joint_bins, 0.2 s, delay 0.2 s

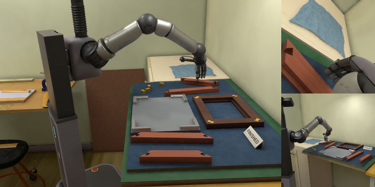R joints 131 30 -2 73 25 -39 -81, 595 -298 51, 0 1 -100, 81 59 1, 45, tips 13 11 104, 18 68 105, 3 69 105, -10 69 102. Torso joints 758. Base. Camera -303 -1294 493, 44 82 -37, 87 -48 -4

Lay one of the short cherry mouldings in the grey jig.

127 129 129 129 128 129 127 143 128 128 128 128 128 128 128 128 128 128 128 128 128 128 128 128
